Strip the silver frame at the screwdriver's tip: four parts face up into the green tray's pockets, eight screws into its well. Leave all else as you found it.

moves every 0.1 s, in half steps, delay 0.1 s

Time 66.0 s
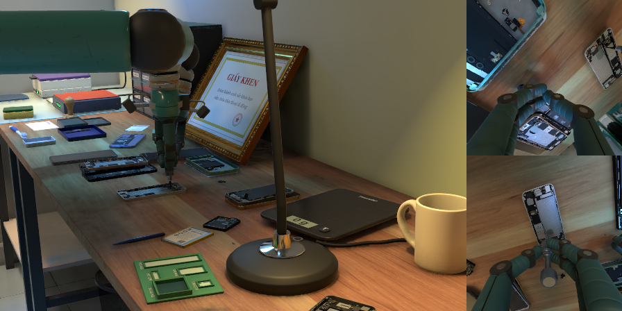C514 R465582561500600500469500595005t500490645i512511646m488511645e470517487 L460588599481595477466472410000t500506645i512496646m488497646e401526635

R504504501500396500500e500496502
R502504502500402500500
R502504500500436500500
hold
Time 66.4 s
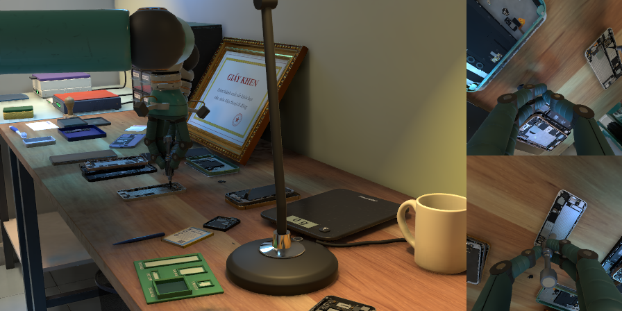C514 R465582561500600500415500552005t500490645i512511646m488511645e470517487 L460588599481595477466472410000t500506645i512496646m488497646e401526635

hold
hold
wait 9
R500504502500470500500
R500504502500440500500
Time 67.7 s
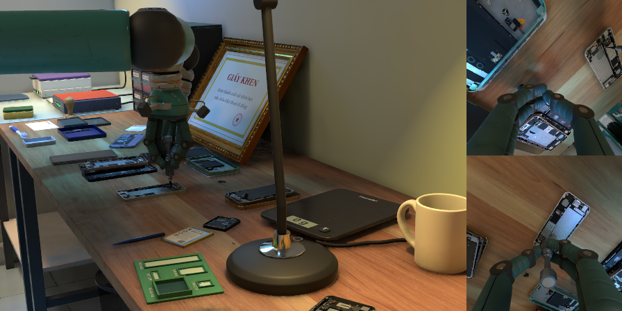C514 R465582561500600500409500541005t500490645i512511646m488511645e470517487 L460588599481595477466472410000t500506645i512496646m488497646e401526635

R500504502498418500500
R501504504498404500500e499496506
R501504504500398500500
R501504504500398500500
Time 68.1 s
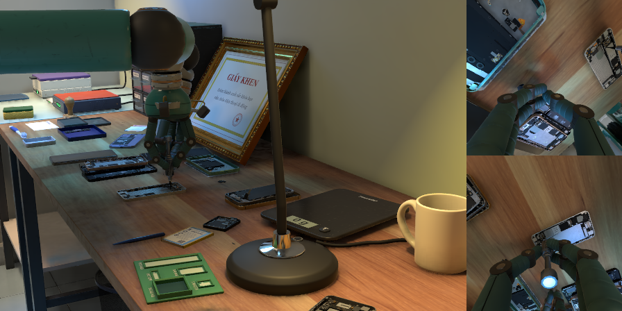C514 R465582562500600500401500485005t500490645i512511646m488512645e470517488 L460588599481595477466472410000t500506645i512496646m488497646e401526635

R498504502500396500500
R498504502500396500500e501496504
R498504502500396500500
R498504502500404500500
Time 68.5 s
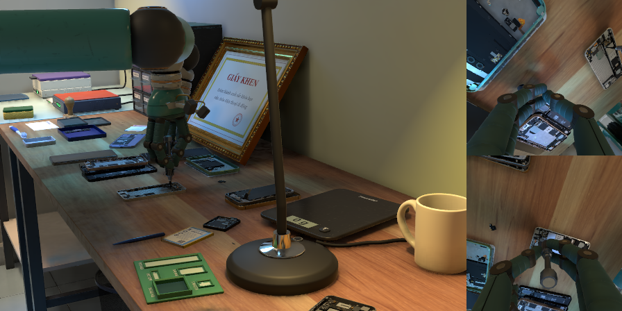C514 R465582563500600500438500421005t500490645i512511646m488511645e470516489 L460589599481595477467472410000t500506645i512496646m488497646e401526635

R498504500500440500500
R498504500500476500500 L500500500
R500504500
hold
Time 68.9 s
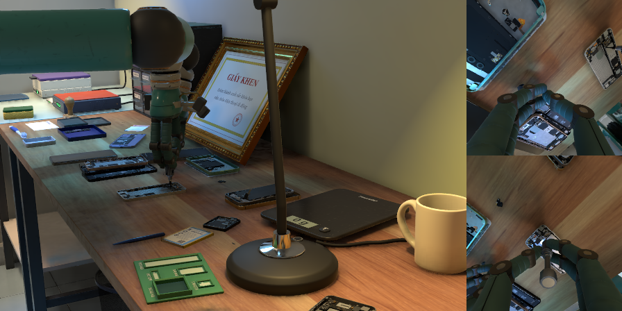C514 R465582563500600500471500404005t500490645i512511646m488512645e470516489 L460588599481595477466472410000t500506645i512496646m488497646e401526635

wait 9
R500500500
R500496500
R500488500
R500482500500508500500t500513494i500489495m500488495
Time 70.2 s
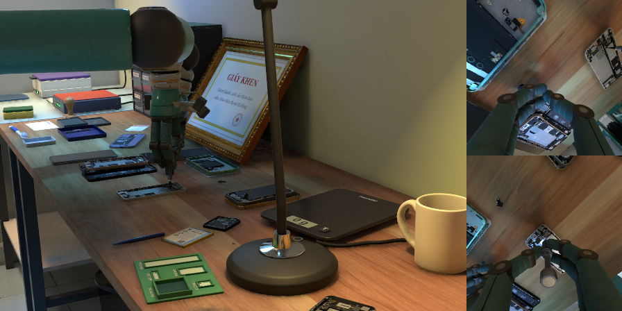C514 R465582563500600500471500404005t500490645i512511646m488512645e470516489 L460588599481595477467472410000t500506645i512496646m488497646e401526635

R502486500500542500500t500513495i500489496
R504494497500578500500e500492498
R504500497500596500500
R502500498500600500500t500516493i500488495m500487495
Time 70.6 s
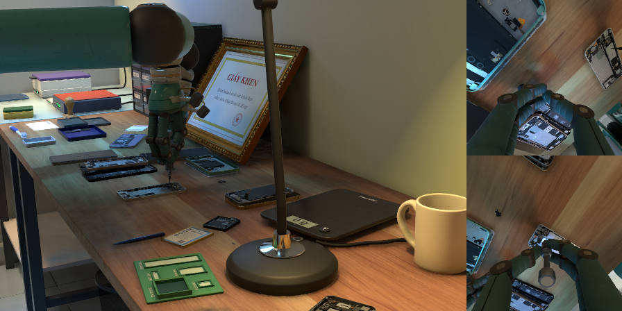C514 R465579563500600500444500417005t500489646i512511646m488512646e470515489 L460588599481595477467472410000t500506645i512496646m488497646e401526635

R501500496500600500500t500518491i500486494m500485494
R501498496500600500500t500520490i500484493m500484493e501496494
R499500496500600500500
R500500498500594500500
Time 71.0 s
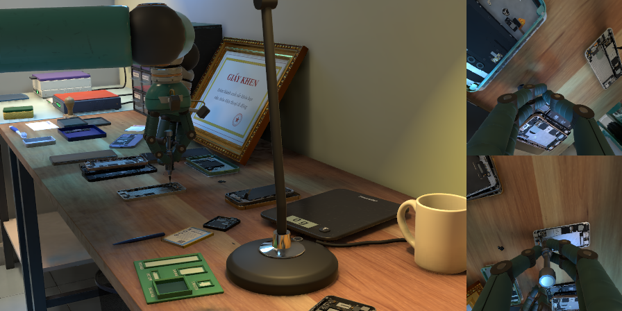C514 R466579562500600500401500485005t500490646i512511646m488512646e470515488 L460589599481595477467472410000t500506645i512496646m488497646e401526635

R500500498500560500500
hold
Rt500517492i500486494m500485494
R500500500500500500500t500513494i500489495m500488495
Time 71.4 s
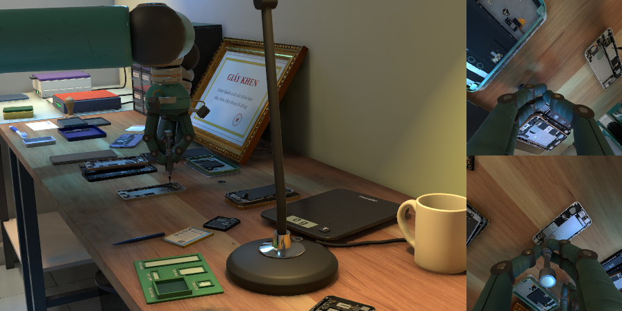C514 R465579562500600500402500520005t500490646i512511646m488512646e470515487 L460588599481595477467472410000t500506645i512496646m488497646e401526635

hold
hold
hold
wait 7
R498500500500544500500e500494498
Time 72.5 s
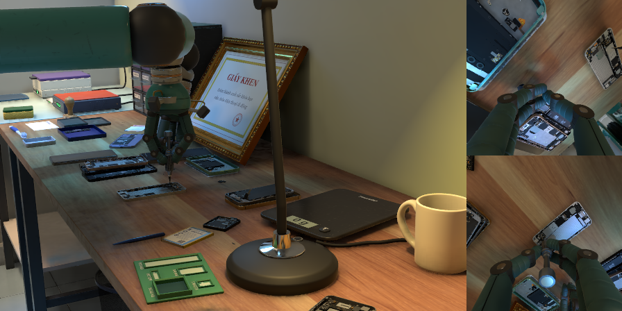C514 R465579562500600500402500520005t500489646i512511646m488512646e470515487 L460588599481595477466472410000t500506645i512496646m488497646e401526635

R498500498500586500500
R497498496500604500500t500515493
R497500496500606500500t500517492i500487495m500486494
R498500498500606500500t500519491i500485494m500484493e500496498
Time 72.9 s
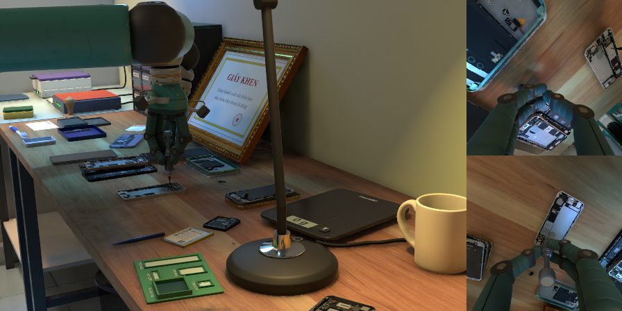C514 R465579561500600500431500572005t500489646i512511646m488512646e470515487 L460588599481595477466472410000t500506645i512496646m488497646e401526635

R496500499500606500500t500520490i500485493m500484492
R496498501500606500500
R496500501500606500500
R496500501500606500500e500498502
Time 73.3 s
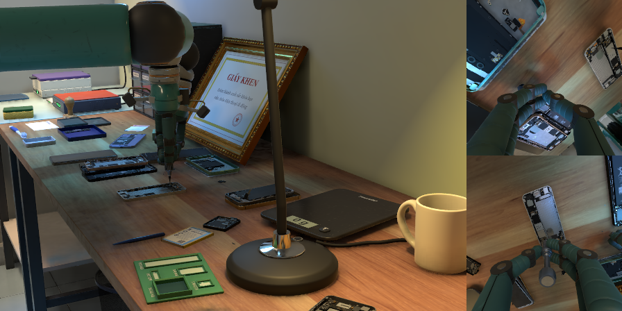C514 R464579561500600500492500600005t500490646i512511646m488511646e470514487 L460588599481595477466472410000t500506645i512496646m488497646e401526635

R496502501500606500500
R496500503500606498500
R499498504500606498500
R499500504502606500500e500496500
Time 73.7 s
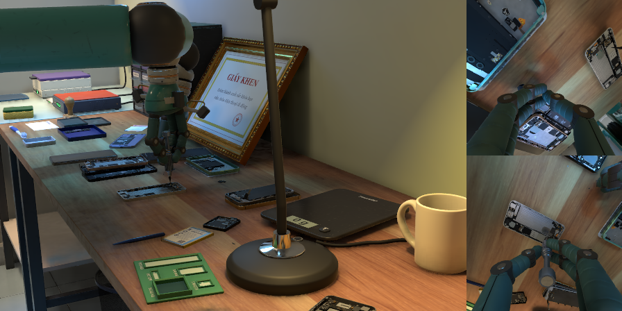C514 R463579561500600499571500570005t500490646i512511646m488511646e470515488 L460588599481595477467472410000t500506645i512496646m488497646e401526635

R499500504502606500500
R499500504500604500500
R501500504500606500500
R503500504500606500500e500496500
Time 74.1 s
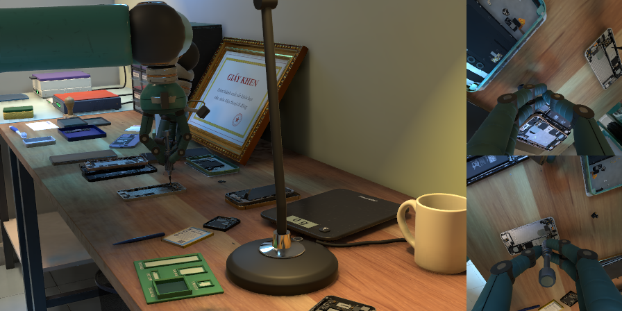C514 R463579562500600500600500510005t500490646i512511646m488511646e470515488 L460588599481595477466472410000t500506645i512496646m488497646e401526635

R503498504500606500500
R503498504500606500500
R502502502500598500500
R502506500500562500500
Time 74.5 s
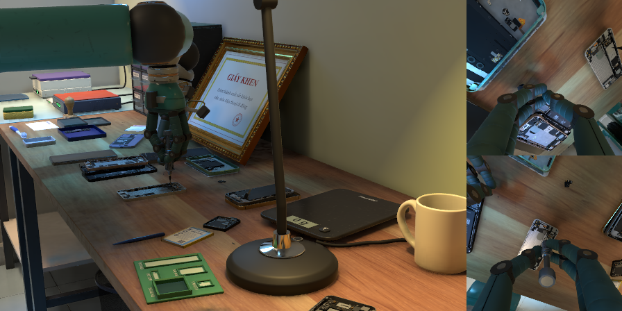C514 R464579563500600500571500430005t500490646i512511646m488511646e470515489 L460588599481595477466472410000t500506645i512496646m488497646e401526635

R500510500500524498500
R500512500t500517491i500487494m500486494
R500510500500500500500t500514494i500490496m500489496
R500506500
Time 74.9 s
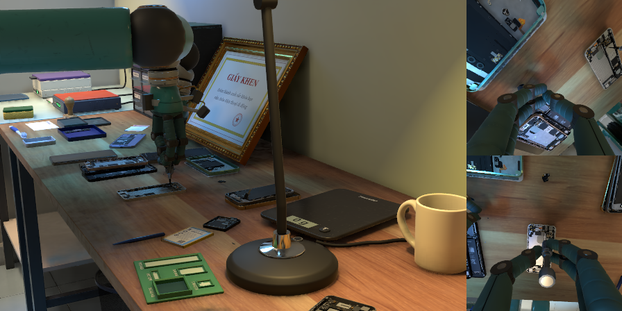C514 R464581563500600499557499418005t500490646i512511646m488511646e470516489 L460588599481595477466472410000t500506645i512496646m488497646e401526635

R500506500
Rm500488495
R500504500t500515493i500488495
Rt500517491i500487494m500486493
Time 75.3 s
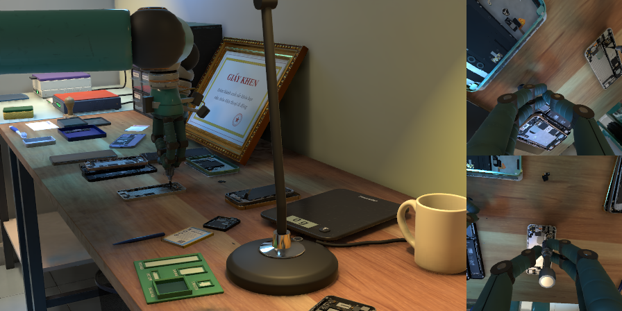C514 R464582563500600500557500418005t500489646i512511646m488512646e470516489 L460588599481595477466472410000t500506645i512496646m488497646e401526635

Rt500519490i500485493m500484493
Rt500520490
Rm500484493
hold
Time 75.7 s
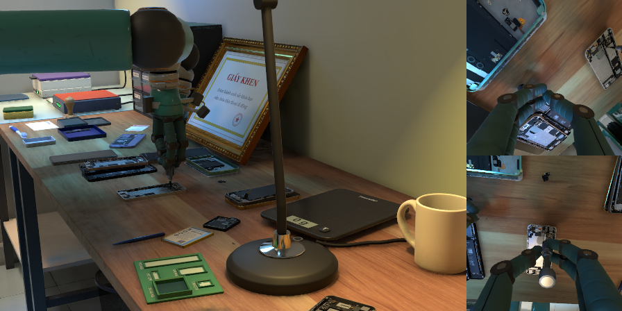C514 R464582563500600500557500418004t500490645i512511646m488511646e470517489 L460588599481595477467472410000t500506645i512496646m488497646e401526635

hold
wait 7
R500502498
R500500498
R500498500
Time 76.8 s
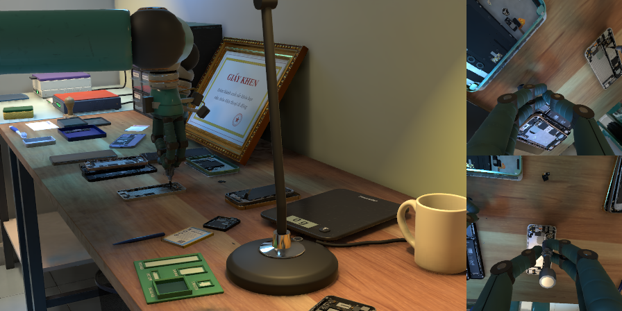C514 R464582563500600500557500418004t500490645i512511646m488512646e470516489 L460588599481595477466472410000t500506645i512496646m488497646e401526635

Rt500514493i500489495m500488495
R500500500t500514494i500490496
R500504500
hold
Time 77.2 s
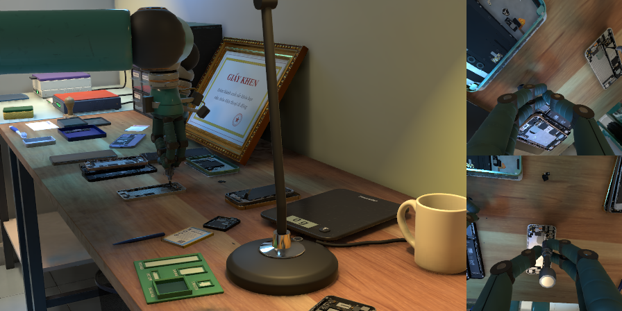C514 R464582563500600500557500418005t500489646i512511646m488512646e470517489 L460588599481595477466472410000t500506645i512496646m488497646e401526635

R500504500t500515493i500489495
Rt500517491i500487494m500486494
Rt500519490i500486494m500485493
Rt500520490i500485494m500484493
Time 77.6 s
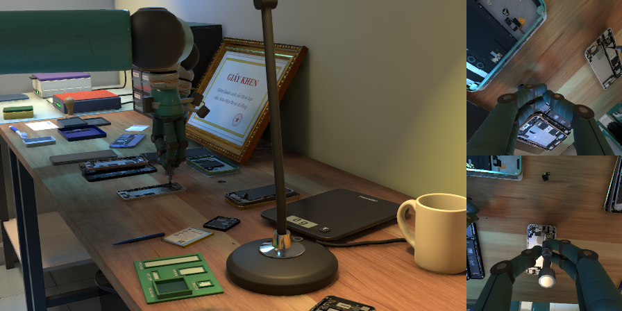C514 R464582563500600500557500418005t500490645i512511646m488512646e470517489 L460588599481595477467472410000t500506645i512496646m488497646e401526635

R500504500
hold
hold
hold
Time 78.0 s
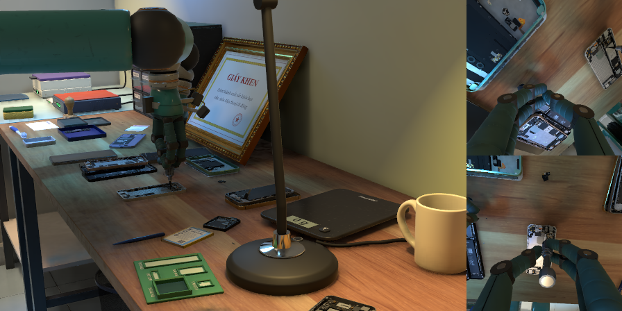C514 R464582563500600500557500418004t500490645i512511646m488511646e470517489 L460588599481595477467472410000t500506645i512496646m488497646e401526635

hold
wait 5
R498504498500470500500e500496498
R498504498500438500500
R498504498500416500500
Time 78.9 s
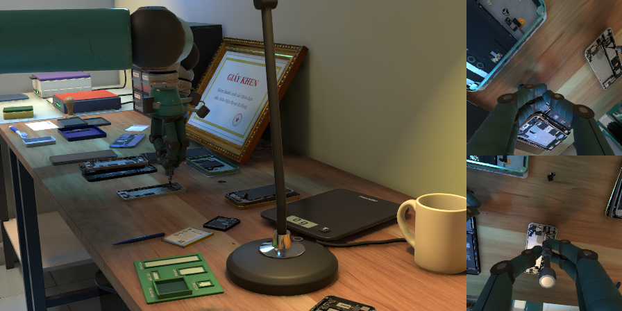C514 R464582563500600500573500432004t500490645i512511646m488511646e470516489 L460588599481595477466472410000t500506645i512496646m488497646e401526635

R497506496500402502500e501498494
R497506494500396500500
R499506494498396500500
R499506494498396500500
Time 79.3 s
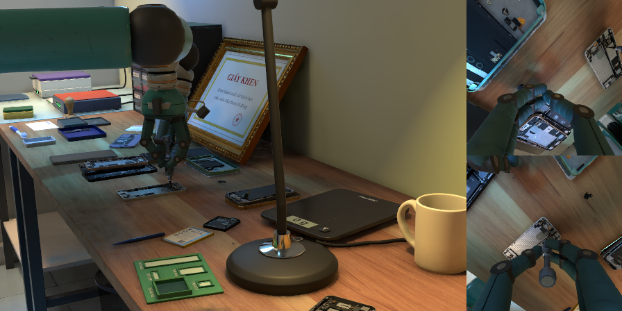C514 R463582562501600500600499498004t500490645i512511646m488511646e470516488 L460588599481595477466472410000t500506645i512496646m488497646e401526635

R501506496498394500500
R501506494500394500500e501496494
R501506496500402502500
R501506496498438502500
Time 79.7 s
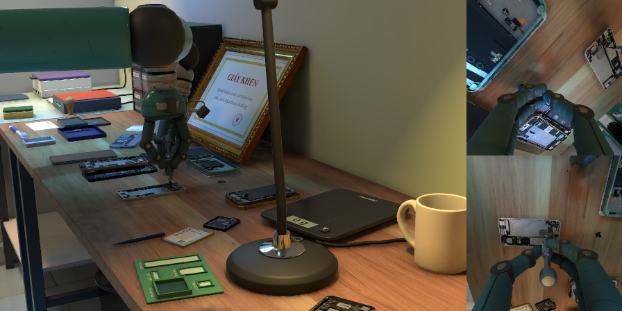C514 R463582561500600500575499566004t500490645i512511646m488511646e470515487 L460588599481595477467472410000t500506645i512496646m488497646e401526635

R500506498498476500500
hold
hold
hold
hold
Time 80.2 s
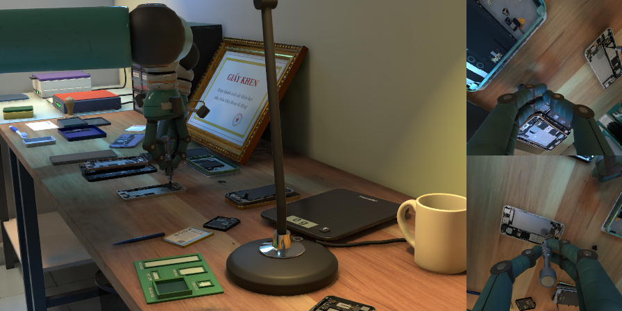C514 R463582561500600500567500574004t500490645i512511646m488511646e470515487 L460588599481595477466472410000t500506645i512496646m488497646e401526635

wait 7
R502506498500470500500
R502506498500438500500
R504504497498416500500
R504504497498402500500e500498500
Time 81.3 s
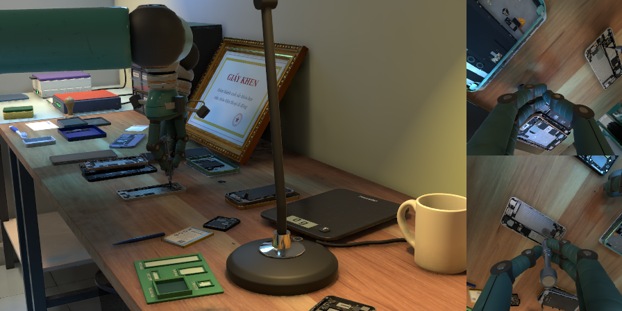C514 R464582561501600500543499590004t500490645i512511646m488511646e470516487 L460588599481595477466472410000t500506645i512496646m488497646e401526635

R504506499498396502500
R504504499498396500500
R504504499498394500500e500498498
R504506499500394500500
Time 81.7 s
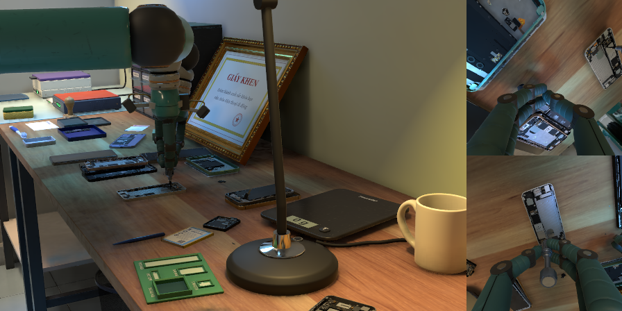C514 R465582561500600500470500595004t500490645i512511646m488511646e470515487 L460588599481595477466472410000t500506645i512496646m488497646e401526635

R504506501500394500500
R502504502498402500500
R502504500498438500500
R500506500500476500500e500496500
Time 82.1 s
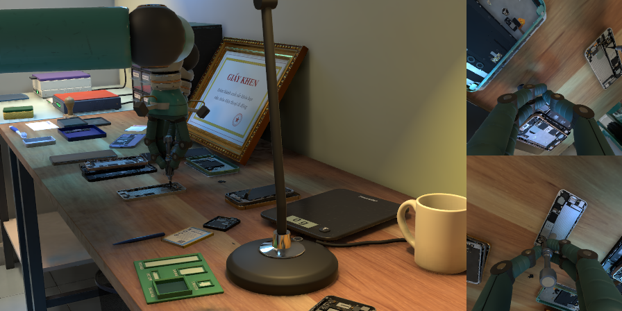C514 R465582561500600500414500550004t500490645i512511646m488511646e470516487 L460588599481595477466472410000t500506645i512496646m488497646e401526635

R500506500500494500500
hold
hold
hold
hold
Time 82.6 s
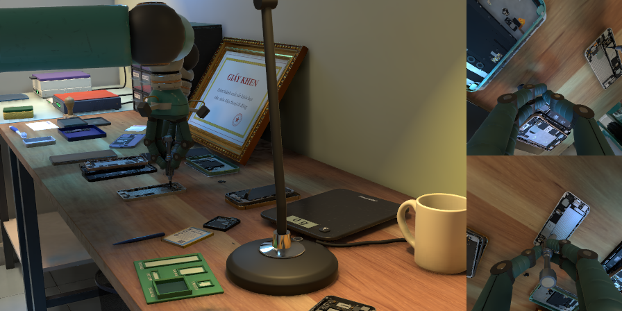C514 R465582561500600500412500548004t500490645i512511646m488511646e470515487 L460588599481595477466472410000t500506645i512496646m488497646e401526635

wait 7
R500500498
R500494498
hold
Rt500514493i500489495m500489495
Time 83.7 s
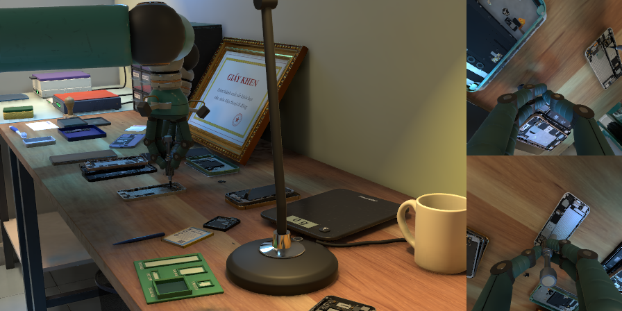C514 R465581561500600500412500548005t500490645i512511646m488512646e470514487 L460588599481595477467472410000t500506645i512496646m488497646e401526635

Ri500489496m500489496
hold
hold
R500502500
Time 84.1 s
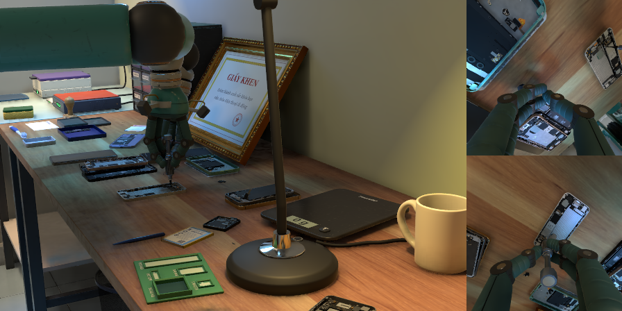C514 R465581561500600500412500548005t500490645i512512646m488512646e470514487 L460588599481595477466472410000t500506645i512496646m488497646e401526635

R500504500
R500506500
hold
R500504500
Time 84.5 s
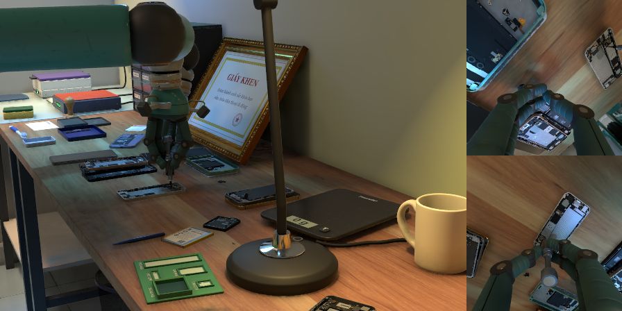C514 R465582561500600500412500548005t500490645i512512646m488512646e470515487 L460588599481595477467472410000t500506645i512496646m488497646e401526635

hold
Rt500515493i500488495m500487495
Rt500517492i500486494m500486494
Rt500519491i500485493m500484493
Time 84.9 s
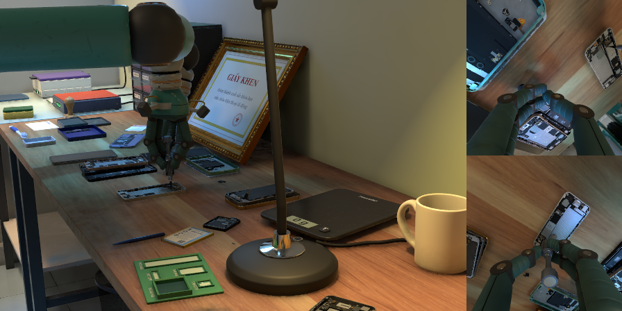C514 R465582561500600500412500548005t500490645i512512646m488512646e470515487 L460588599481595477467472410000t500506645i512496646m488497646e401526635

Rt500520490i500484493
Rm500484493
Rt500519490
hold
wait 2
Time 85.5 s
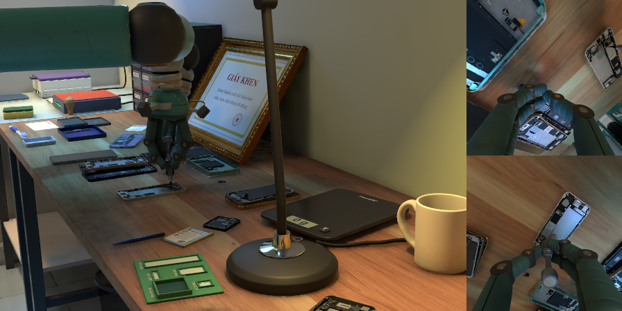C514 R465582561500600500412500548004t500490645i512511646m488512646e470515487 L460588599481595477466472410000t500506645i512496646m488497646e401526635

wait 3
R500498500
R498494500
Rt500517492i500486494m500486494
Rt500513494i500489495m500488495
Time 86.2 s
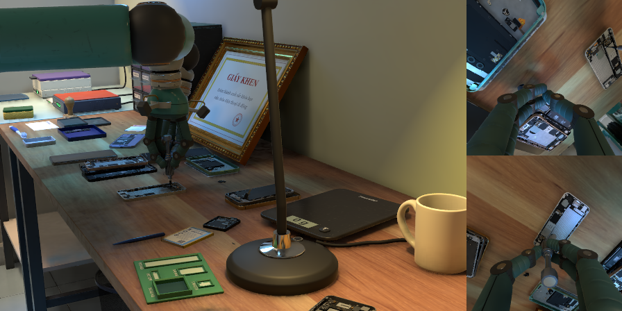C514 R465581561500600500412500548005t500490645i512511646m488512646e470515487 L460588599481595477467472410000t500506645i512496646m488497646e401526635

hold
hold
R500502498
hold
R500504500
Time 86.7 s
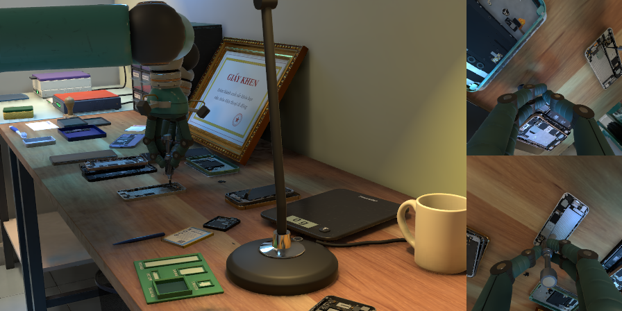C514 R465582561500600500412500548005t500490645i512511646m488512646e470515487 L460588599481595477466472410000t500506645i512496646m488497646e401526635

R500504500
R500504500
R500504500
hold
